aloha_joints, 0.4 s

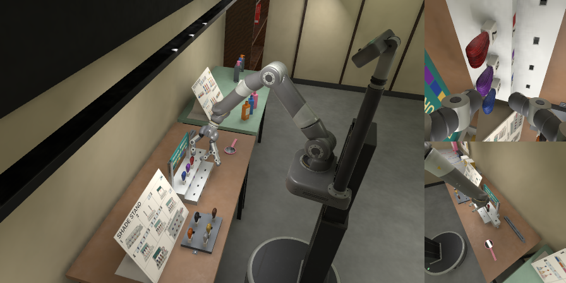R joints 11 40 -1 102 -112 -52 -46, 668 32 1033, 24 52 -82, -96 -2 -29, 29, tips 0 -27 175, 30 123 158, 0 25 178, -30 125 157. Torso joints 884. Base. Camera 76 1270 2100, 31 -75 -58, -92 -40 3
[0.189, 0.693, -0.019, 1.777, -1.948, -0.900, -0.809, 0.19, 0.000, -0.027, 0.175, 0.030, 0.123, 0.158, 0.000, 0.025, 0.178, -0.030, 0.125, 0.157, 0.884, 0.000, 0.000, 0.000]

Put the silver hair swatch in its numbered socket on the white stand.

[0.135, 0.605, 0.068, 1.986, -1.822, -0.756, -0.925, 0.19, 0.000, -0.027, 0.175, 0.030, 0.125, 0.156, 0.000, 0.025, 0.178, -0.030, 0.124, 0.157, 0.884, 0.000, 0.000, 0.000]
